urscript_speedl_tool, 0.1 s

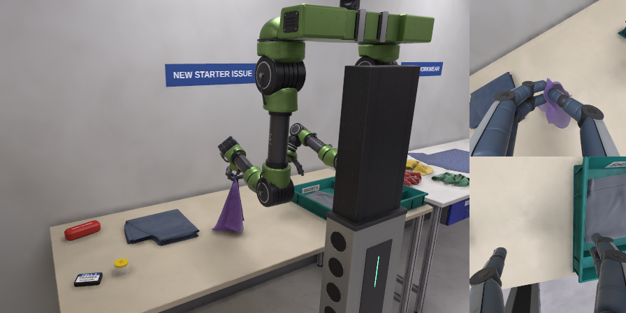R 283 587 1650, 10 99 11, 85 -14 50, 126, tips 0 -75 146, 12 74 146, -12 74 147. L 1 542 1515, -21 73 66, 96 29 -2, 0, tips 0 8 143, 12 -10 145, -12 -7 144. Base. Camera 815, 0 28 96, 100 0 0

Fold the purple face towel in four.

speedl(in_tool([0.000, 0.000, 0.000, 0.00, 0.00, 0.00]), a=5) # right
rq_move(0) # right
set_thumb([0.000, 0.000, 0.000]) # right
set_index([0.000, 0.000, 0.000]) # right
set_middle([0.000, 0.000, 0.000]) # right
speedl(in_tool([-0.046, 0.109, 0.029, -0.04, -0.16, 0.11]), a=5) # left
rq_move(255) # left
set_thumb([0.000, 0.000, 0.000]) # left
set_index([0.000, 0.000, 0.000]) # left
set_middle([0.000, 0.000, 0.000]) # left
set_base([0.000, 0.000, 0.00])
